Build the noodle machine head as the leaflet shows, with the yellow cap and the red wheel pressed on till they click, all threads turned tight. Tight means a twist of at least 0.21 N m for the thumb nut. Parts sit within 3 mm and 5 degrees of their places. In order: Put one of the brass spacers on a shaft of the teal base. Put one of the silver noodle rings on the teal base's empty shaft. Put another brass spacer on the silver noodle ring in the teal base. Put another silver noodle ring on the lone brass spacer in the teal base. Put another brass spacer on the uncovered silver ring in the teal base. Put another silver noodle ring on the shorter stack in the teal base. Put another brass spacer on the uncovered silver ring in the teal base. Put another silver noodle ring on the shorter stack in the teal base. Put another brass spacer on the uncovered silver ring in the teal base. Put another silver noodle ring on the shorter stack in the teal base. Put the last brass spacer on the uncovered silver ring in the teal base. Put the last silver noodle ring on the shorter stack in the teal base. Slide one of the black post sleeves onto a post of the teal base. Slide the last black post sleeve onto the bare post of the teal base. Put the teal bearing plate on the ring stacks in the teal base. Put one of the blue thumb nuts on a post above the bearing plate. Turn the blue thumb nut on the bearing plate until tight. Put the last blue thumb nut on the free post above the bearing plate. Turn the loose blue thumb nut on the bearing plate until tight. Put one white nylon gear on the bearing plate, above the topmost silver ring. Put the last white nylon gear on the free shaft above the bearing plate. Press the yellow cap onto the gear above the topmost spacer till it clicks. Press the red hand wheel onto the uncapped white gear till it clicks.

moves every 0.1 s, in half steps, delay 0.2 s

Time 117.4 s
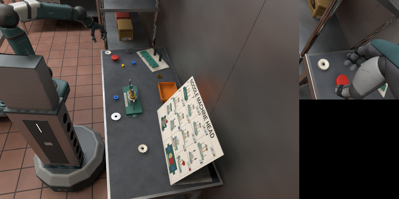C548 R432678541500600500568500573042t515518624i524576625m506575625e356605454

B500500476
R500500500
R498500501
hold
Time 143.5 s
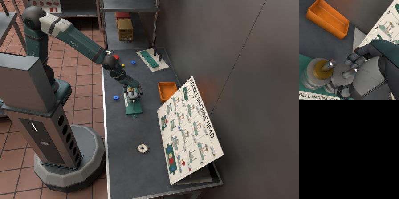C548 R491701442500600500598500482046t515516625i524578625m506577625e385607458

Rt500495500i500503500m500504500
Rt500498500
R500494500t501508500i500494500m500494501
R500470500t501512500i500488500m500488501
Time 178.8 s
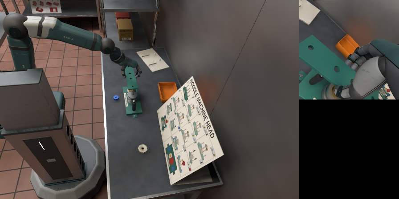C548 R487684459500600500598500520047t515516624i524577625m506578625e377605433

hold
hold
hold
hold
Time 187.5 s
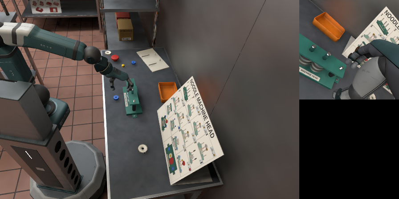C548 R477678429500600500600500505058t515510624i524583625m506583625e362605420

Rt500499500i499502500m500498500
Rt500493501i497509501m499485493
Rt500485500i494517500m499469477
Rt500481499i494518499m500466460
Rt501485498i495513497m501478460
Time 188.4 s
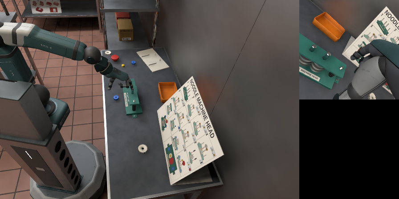C548 R477678429500600500600500505071t515489623i516605624m506544579e362605420

hold
R498500501t500506501i500494501
R492508518500496500500t500516501i500482502
R479518540500488500500t500516501i500483501
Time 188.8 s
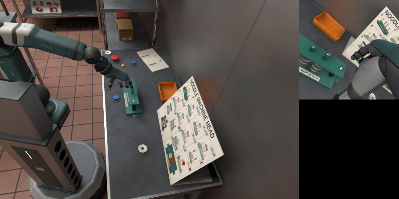C548 R477678429500600500600500505071t516488623i515605624m506544575e362605420

R467528560500482500500t500513500i500486500
R459538575500478500500t499513500i499488500
R462548572500480500500t499503500i499497500
R470560557501484502500t500508500i500493500m500500499
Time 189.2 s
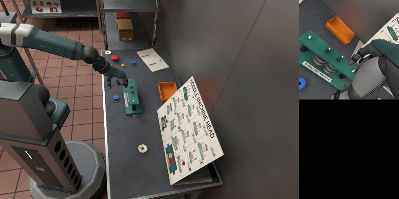C548 R471683439500600500599500515043t516506624i515585625m506544575e360605419

R483578536501490502500t500504500
R493592519
R497584508t500503500
R498566504502500499500t500503500i500496500
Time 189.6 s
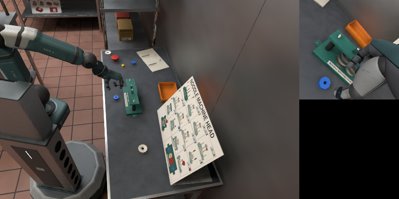C548 R466698448500600499597501525031t515514624i515577625m506544574e362605418

R498540501t501511498i501488498m500500498
Rt500502500i500498500m500500501
Rt500499500i500504500m500500501
Ri499507501
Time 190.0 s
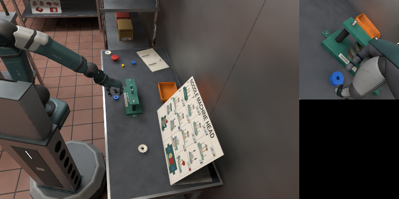C548 R466710449500600500597500525021t516521624i516569624m506544573e371604420

R501500502
R501512502
R501524502
R501530502
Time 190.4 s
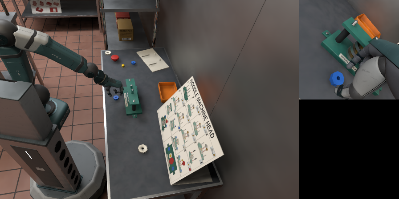C548 R466710449500600500597500525027t515518624i515576625m506543574e371604420

R501530502
R500520500
hold
hold
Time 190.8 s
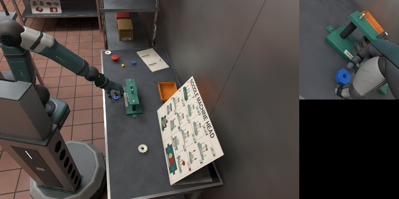C548 R466716449500600500597500525027t515518624i515576625m506543574e376604421

Rt500504500i500497500
Rt500512500i500488500
Rt500512500
Rt500504500i500494500
Rt500502499i501497499m500500499
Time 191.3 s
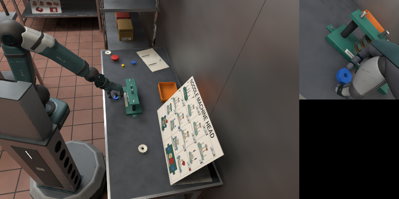C548 R466717449500600500597500525021t515522624i515572625m506543574e377604421

Rt500506498i501493498m500500497
Rt501509497i502491497
Rt501509498i501492498m500500497
Rt501510498i501491498m500500497
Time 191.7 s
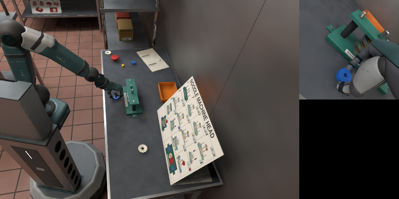C548 R466717449500600500597500525015t515526624i515568625m506544573e377604421

Rm500500497
Rm500500497
R500498500m500500497
R500478500
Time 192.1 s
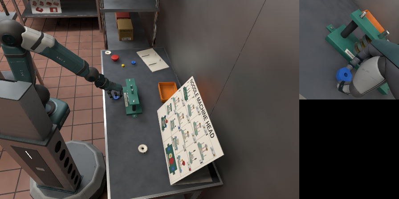C548 R466717449500600500597500525014t516527624i515568625m506544569e377604421

R500450500m500500497
R502424499
R507406496
R524404482500506500500m500501498
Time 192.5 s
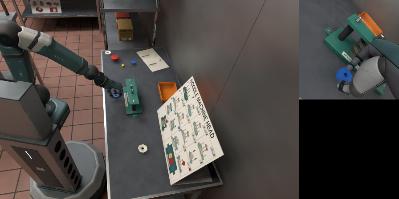C548 R466711449500600500597500525014t516527624i515568625m506544566e372604420

R541414465500512500500
R559432452498516501500
R569444443498518501500
R575464437500518500500
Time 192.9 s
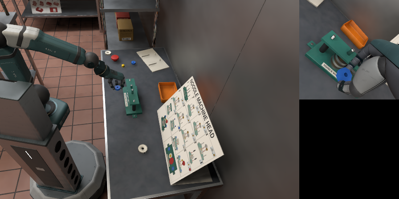C548 R471691445500600500598500521014t516527624i515568625m506545563e364604418

R577480433500518500500
R565498441499514498500
R546512455499510498500
R526528472
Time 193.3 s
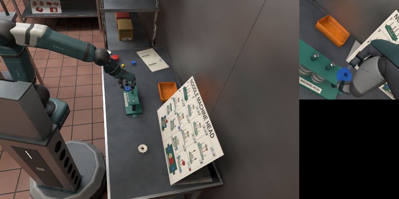C548 R487683433499600500600501507014t516527624i515568625m506545563e375604420

R511542488
R502534496
hold
R500502497
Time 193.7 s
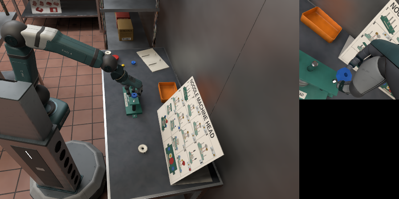C548 R494688427499600500600501503014t516527624i515568625m506545563e383605420

R500500497500502500500
R500500500
hold
hold
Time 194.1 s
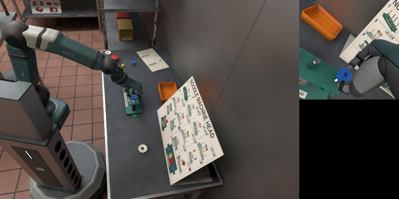C548 R494690427500600500600500502014t516527624i515568625m506545563e383605420

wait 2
R500502500
R499506498
R499508498
R499508498
R500508500
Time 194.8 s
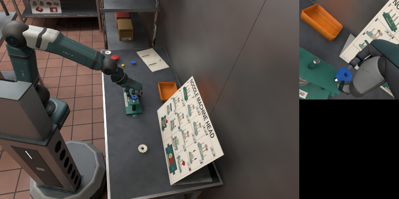C548 R494690427500600500600500502014t516527624i515568625m506545563e383605420

R500508500
R500508500
R500506500
R500506500
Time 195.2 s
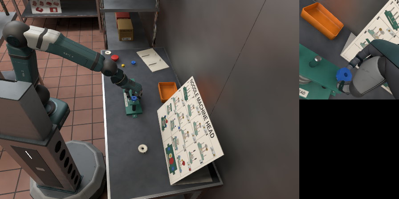C548 R494692427500600500600500502014t516527624i515568625m506545563e384605420

R498508501
R500508500
R500508500
R498508501
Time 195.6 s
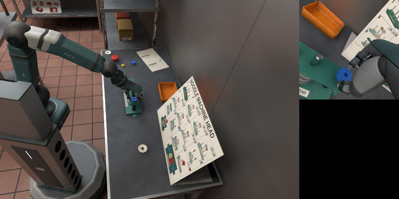C548 R494694427500600500600500502014t516527624i515568625m506545563e384605420

R500500500
R500498500
hold
hold
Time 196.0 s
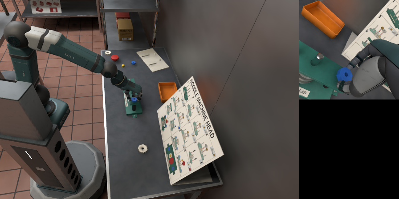C548 R494694427500600500600500502014t516527624i515568625m506545563e385605420

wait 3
R500498500t500506499i501492498
Rt500502500i500497500
Rt500499500i500501500
Rt500497500i500503500
Rt500495500i500505500
Rt500494500i500505500m500499505
Rm500498507
Ri500501500m500498508
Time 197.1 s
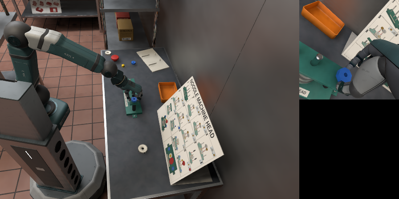C548 R494694427500600500600500502019t515524624i515571625m506545563e385605420

R497500500m500500506
R489498499m500501504
R482498497m500501503
R484500490500502500500
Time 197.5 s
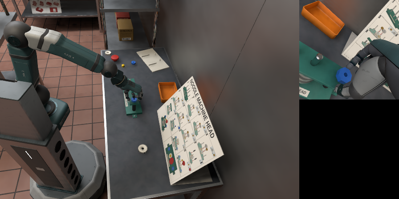C548 R493694427500600500600500502024t515520624i515574625m506542571e384605420

R490500482500504500500
R489500481500504500500
R486500483500504500500i501494499
R484500487
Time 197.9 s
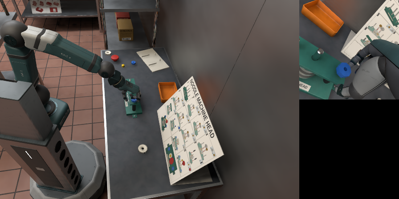C548 R491694425500600500600500501026t515520624i515578626m506543574e381604420

R482500492500502500500i501494499
R479500497i500494499
R478500505
R481500511501498502500
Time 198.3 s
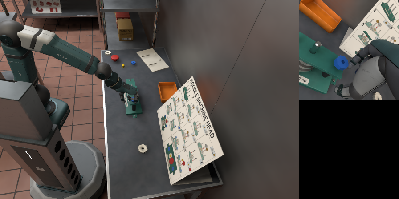C548 R488694422500600500600500498025t515519624i515576625m506543574e378604420

R486498515498496501500
R490500519498494501500i501499501
R494502524500494500500i501500501
R501502526500494500500
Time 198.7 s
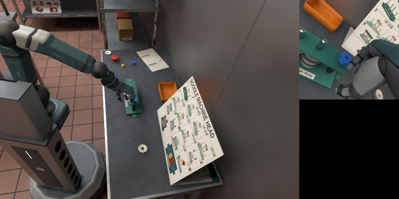C548 R483694423500600500600500500023t515519624i515572624m506543574e374604420

R505502524500494500500i501504501
R511502525500494500500
R515502524501494502500i500508501
R521502521i500509501
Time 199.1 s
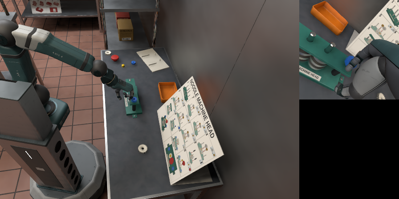C548 R483694428500600500600500504021t515519624i516568625m506543574e374604420

R526502517500496500500i499509501
R531500508500498500500i499509500
R531500497500502500500
R527500485500504500500i500499499
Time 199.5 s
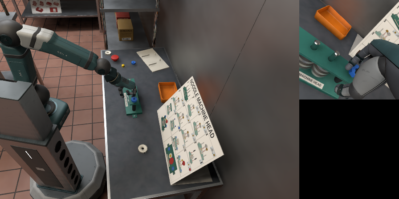C548 R486694432500600500600500507024t515519624i516574626m506543574e378604421

R519500476500506500500i500496500
R505500475500506500500
R492500478500504500500
R489498481499504498500
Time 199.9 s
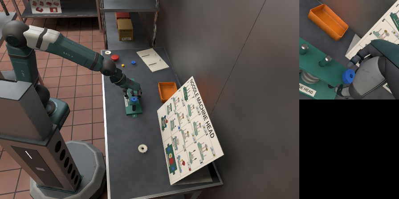C548 R492694429499600500600501504026t515519624i516576625m506543574e383605421

R490500477500506500500
R489500478500506500500i500494499
R487500482500504500500
R483500486i500493499
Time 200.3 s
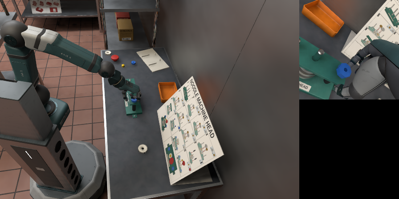C548 R491694425500600500600500501027t515519624i516579626m506543574e382604420

R479500491500502500500
R477500498i500494499
R480498504500498500500i500494500
R482500510
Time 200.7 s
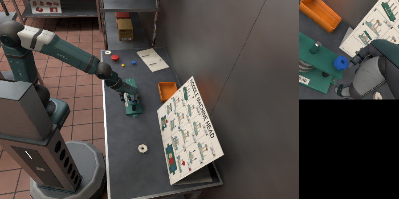C548 R488694422500600500600500498025t515519624i515576625m506543574e378604420

R485500516500496500500
R487500519500494500500
R493500522500494500500i501498500
R500500524500494500500i501501500
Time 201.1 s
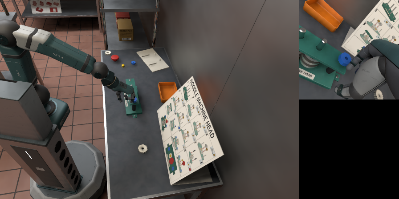C548 R484694423500600500600500500023t515519624i514572625m506543574e374604420

R507500526501494502500
R511502525501494502500i501504500
R515502524500494500500i501506501
R518502521500494500500i500508501
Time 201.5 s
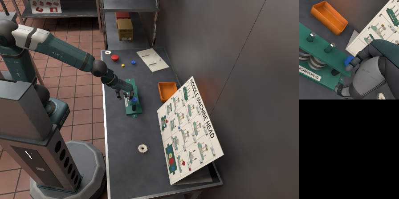C548 R483694428500600500600500503021t515519624i515568625m506543574e374604420

R521502519i499509501
R515500511i499508501
Ri499501500
R501498502i500498500
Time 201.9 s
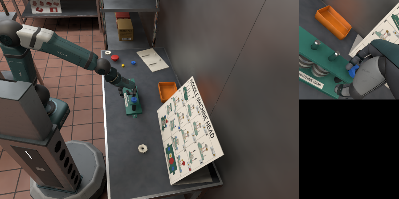C548 R486694432500600500600500507024t515519624i516574625m506543574e378604421

hold
R503500500
R514500498
R526500493500502500500
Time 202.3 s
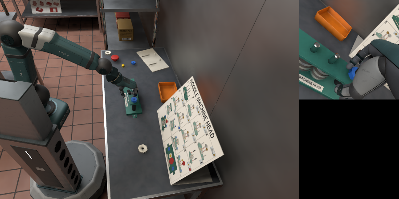C548 R487694432500600500600500507025t515519624i515575626m506543574e378604421

R527500482500504500500
R519500476500506500500
R503500476500506500500
R492500478500504500500
